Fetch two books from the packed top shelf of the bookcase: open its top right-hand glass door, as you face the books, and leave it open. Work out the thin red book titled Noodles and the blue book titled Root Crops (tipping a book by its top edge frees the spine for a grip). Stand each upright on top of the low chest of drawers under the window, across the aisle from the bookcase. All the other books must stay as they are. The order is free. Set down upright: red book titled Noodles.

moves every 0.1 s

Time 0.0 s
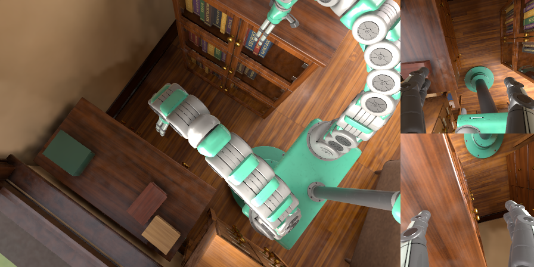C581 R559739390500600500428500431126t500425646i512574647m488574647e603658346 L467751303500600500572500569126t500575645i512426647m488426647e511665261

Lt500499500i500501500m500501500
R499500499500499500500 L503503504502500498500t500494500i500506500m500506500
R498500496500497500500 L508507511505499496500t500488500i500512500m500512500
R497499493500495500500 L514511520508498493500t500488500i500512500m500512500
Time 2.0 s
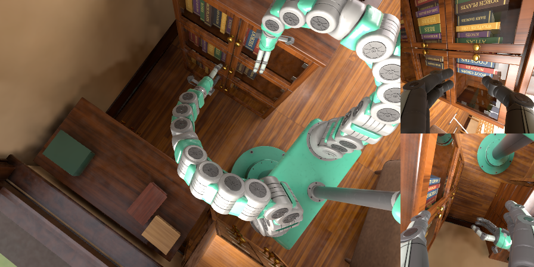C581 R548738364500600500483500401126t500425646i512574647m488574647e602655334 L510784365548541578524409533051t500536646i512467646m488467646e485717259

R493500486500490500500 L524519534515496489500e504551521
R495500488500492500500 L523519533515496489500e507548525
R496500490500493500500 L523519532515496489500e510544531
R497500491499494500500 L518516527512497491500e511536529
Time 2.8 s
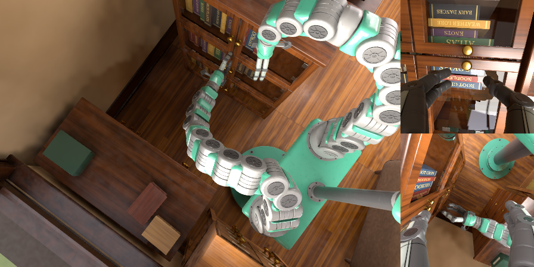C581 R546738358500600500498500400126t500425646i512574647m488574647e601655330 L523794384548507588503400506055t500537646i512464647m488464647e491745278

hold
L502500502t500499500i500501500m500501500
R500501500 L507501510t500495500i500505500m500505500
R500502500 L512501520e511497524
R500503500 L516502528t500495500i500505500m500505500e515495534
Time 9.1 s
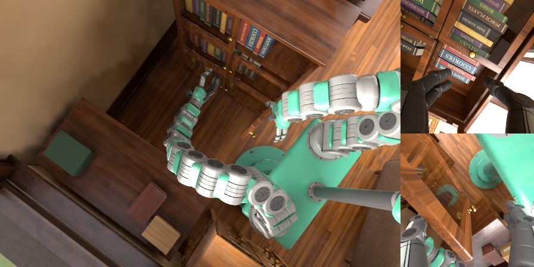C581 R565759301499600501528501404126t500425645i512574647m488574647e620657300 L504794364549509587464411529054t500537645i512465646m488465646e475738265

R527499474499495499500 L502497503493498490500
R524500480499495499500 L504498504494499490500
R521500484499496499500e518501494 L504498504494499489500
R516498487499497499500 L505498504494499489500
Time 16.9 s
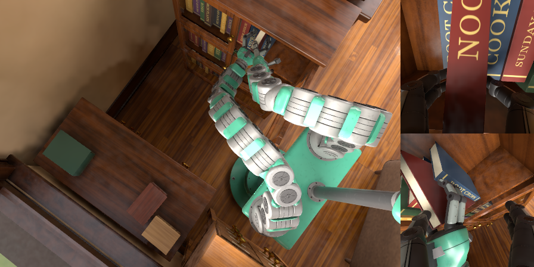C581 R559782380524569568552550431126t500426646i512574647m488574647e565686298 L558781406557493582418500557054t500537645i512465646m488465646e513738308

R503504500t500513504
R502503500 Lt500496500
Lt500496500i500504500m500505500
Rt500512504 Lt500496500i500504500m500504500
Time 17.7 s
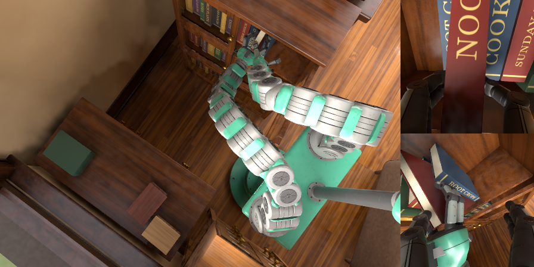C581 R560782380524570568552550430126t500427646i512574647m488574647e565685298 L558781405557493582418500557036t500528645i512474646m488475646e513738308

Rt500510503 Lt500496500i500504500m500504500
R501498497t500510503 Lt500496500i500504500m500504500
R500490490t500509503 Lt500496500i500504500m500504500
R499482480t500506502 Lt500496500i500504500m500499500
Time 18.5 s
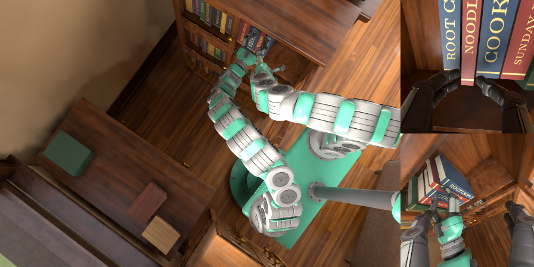C581 R560767364525571566552548429126t500428647i512574647m488574647e578673290 L557780404557494582418500557025t500522645i512482646m488478646e512736306

R502472485 L487495480496500503500t500500501i500501501m500501501
R501482492 L484498474495501504500t500503503i500500502m500499502e483478479
R502493497t500499499 L481499471494501504500t500507506i500497504m500497504
R501499499 L477499469494501504500i500502501
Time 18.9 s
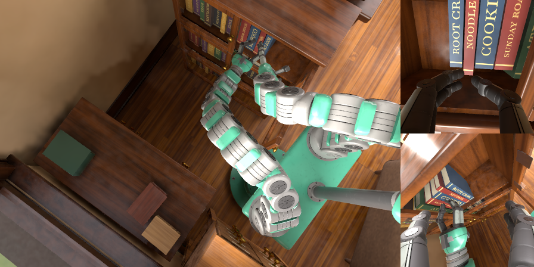C581 R561758360525571566552547429126t500425646i512574647m488574647e584668288 L551779394557502582418500557013t500516645i512487646m488484646e505728297

L474498465495502504500t500497501i500504501m500504501
R500500500 L471499464496504503500t500495500i500504500m500505500
L470499466497506503500t500495500i500505500m500505500
L474499472497506502500t500495500i500505500m500506500
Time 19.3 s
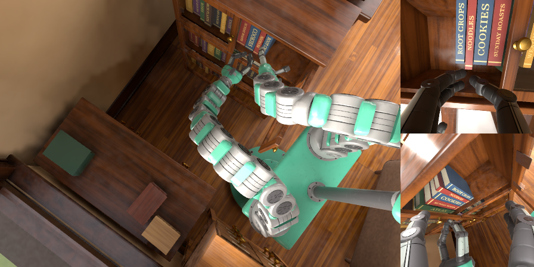C581 R561758360526571566552547429126t500425645i512574647m488574647e583668288 L539778378560510579421500561004t500511645i512491647m488489647e496721285

L480499480498505501500t500495500i500505500m500506500
L487500488499503501500i500502499m500504499
Lt500486493i500511495m500512495
L499500499t500475484i500520489m500520489
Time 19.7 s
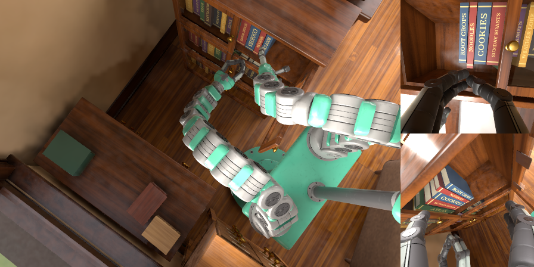C581 R561758360526571566552547429126t500425645i512574647m488574647e583668288 L533778372564512576423500564000t500506645i512496646m488495646e492719281

Lt500470479i500525486m500524486
Lt500477485i500519490m500518490
R500503503501501500500 L499501501t500484489i500513493m500512493
R499508509504503501500 L498503502501500499500t500506499i500492500m500493500
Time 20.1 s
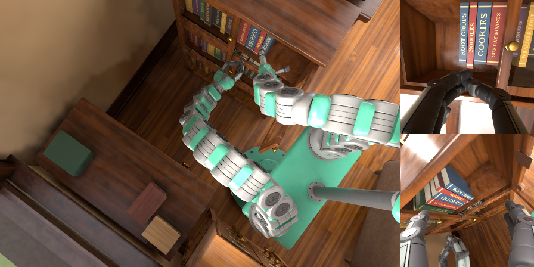C581 R561759361526570566552548429126t500425645i512574647m488574647e583669288 L533778372564512576423500564000t500499642i512501644m488500644e492719281

R499514516507506503500 L497505503502499498500t500529503i500475503m500475503
R499520522510509504500 L496507503503498498500t500536504i500469503m500468503
R499523526512510504500 L496509504503498497500t500533504
R499526528513510504500 L495510505503497497500i500481501m500482501
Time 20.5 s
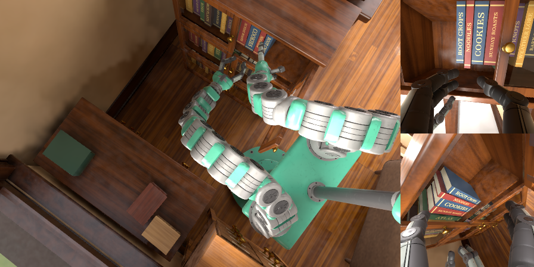C581 R560767370531562572540560431126t500425645i512574647m488574647e569680286 L532781374563507578422500563039t500530645i512474647m488473647e489724282

R499525528513511504500 L495510505504497497500t500506500
R498526528513511505500 L495509505504498497500m500496500
R501524531512509504500 L495509505503498497500
R506520536509507503500 L495509504503497498500
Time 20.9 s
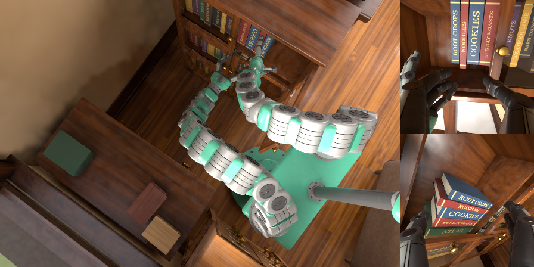C581 R560778383540550577526574438126t500425645i512574647m488574647e552699288 L529785376560500580420500560054t500537645i512465647m488465647e487732284

R510514538506504503500 L497507503502498498500t500499500i500500499m500500499
R514510537 L498505502502499498500
R515507532 L498503502
R515504526
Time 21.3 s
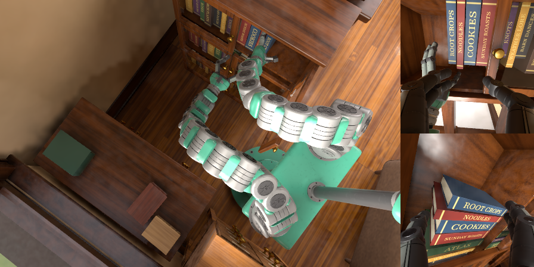C581 R565783398542547577521578441126t500425645i512574647m488574647e548706300 L528787377558497581419500558053t500536645i512465646m488465646e486737285

R511505519
R507508511
R505510505
R502511502500500500500
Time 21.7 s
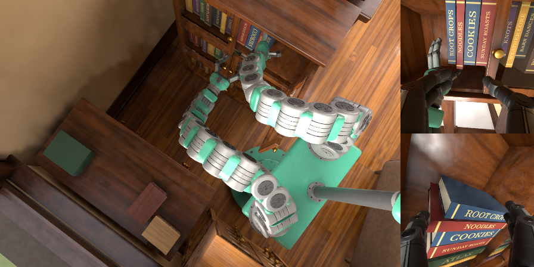C581 R569786404542547578522578441126t500422644i512574647m488574647e548710304 L528787377558497581419500558053t500536645i512465646m488465646e486737285

R501509501
R500506501t500507504
R499503499498499499500t500510505
R498501496496498498500t500513506
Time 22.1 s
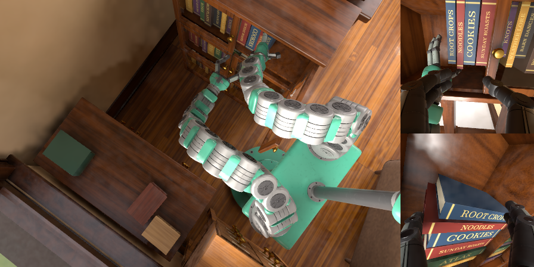C581 R569788404542546579522579442126t500416641i512574647m488574647e547713303 L528787377558497581419500558053t500536645i512465646m488465646e486737285

R497500493495498498500t500515507
R496499491495497498500t500516507
R496499490495496497500t500518507
R496500490495496497500t500519507 L500500500
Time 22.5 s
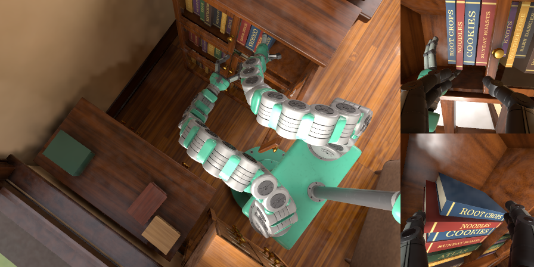C581 R568786400540548578526576440126t500418643i512574647m488574647e549708302 L528787377558497581419500558053t500536645i512465646m488465646e486737285

R495500489494496497500t500520507
R494500488493495497500t500520507
R494500487492495497500t500521507
R494500485491494497500t500521507
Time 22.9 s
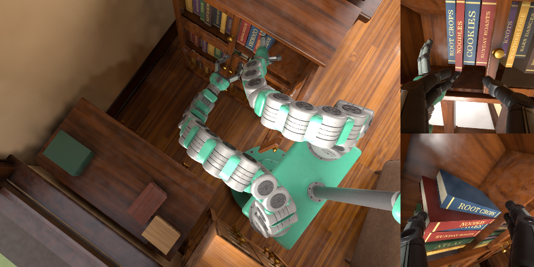C581 R566785396537552577531571437126t500421643i512574647m488574647e552703299 L528787377558497581419500558053t500536645i512465646m488465646e486737285

R493500484490494497500t500522507
R493500484490494496500t500522507e511480501
R494500484490493496500t500523507e512480503 L506497502
R494501484489493497500t500522507e514479506 L517493506501500499500
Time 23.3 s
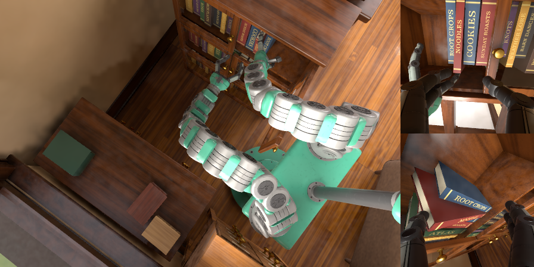C581 R564783389532559575540563433126t500424645i512574647m488574647e557695297 L529786378558496581419500558053t500536645i512465646m488465646e487737285

R495502485489494497500 L527490512502500499500
R495503486489494497500t500520506 L534489518502499499500
R496503487489494497500 L536490523501499499500
R497503488489495497500 L532495526
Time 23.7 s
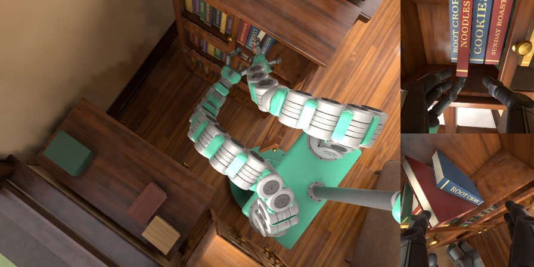C581 R561782382526566570548554431126t500426646i512574647m488574647e563688297 L542782385558493582418500558053t500536645i512465646m488465646e496735291

R498504492491496497500 L527498529
Rt500517505 L525500530
Rt500516505 L523500528
Rt500515505 L519500526
